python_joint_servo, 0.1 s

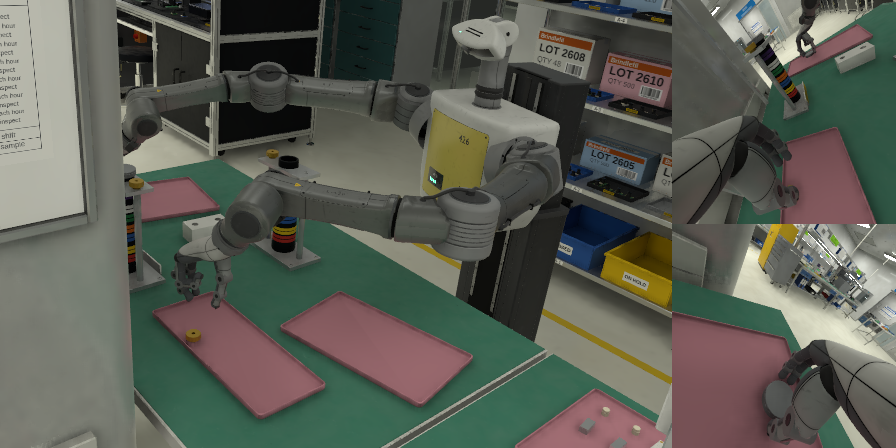R joints 83 51 -98 32 -86 47 -145, 855 -468 21, 0 0 -100, 86 -51 0, 59, tips 13 14 134, 26 88 135, 7 89 135, -11 43 72. L joints 81 52 -71 77 102 -54 -15, 788 183 84, 0 -1 -100, -59 81 0, 36, tips 14 -25 134, 26 -77 135, 7 -77 135, -11 -44 71. Torso joints 575. Base. Camera 1110 1216 755, -44 -79 -43, -89 45 9
right.servo_j([1.453, 0.898, -1.713, 0.563, -1.495, 0.828, -2.537])
right.gripper.move(0.059)
right.move_thumb(0.013, 0.014, 0.134)
right.move_index(0.026, 0.088, 0.135)
right.move_middle(0.007, 0.089, 0.135)
right.move_ring(-0.011, 0.043, 0.072)
left.servo_j([1.416, 0.902, -1.242, 1.346, 1.776, -0.940, -0.262])
left.gripper.move(0.036)
left.move_thumb(0.014, -0.025, 0.134)
left.move_index(0.026, -0.077, 0.135)
left.move_middle(0.007, -0.077, 0.135)
left.move_ring(-0.011, -0.044, 0.071)
torso.move(0.575)
base.move(0.000, 0.000, 0.000)

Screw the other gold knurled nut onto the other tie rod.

right.gripper.move(0.058)
right.move_index(0.026, 0.089, 0.135)
right.move_middle(0.007, 0.089, 0.136)
right.move_ring(-0.010, 0.043, 0.071)
left.servo_j([1.381, 0.819, -1.176, 1.133, 1.869, -1.033, -0.565])
left.move_thumb(0.015, -0.024, 0.134)
left.move_index(0.026, -0.076, 0.135)
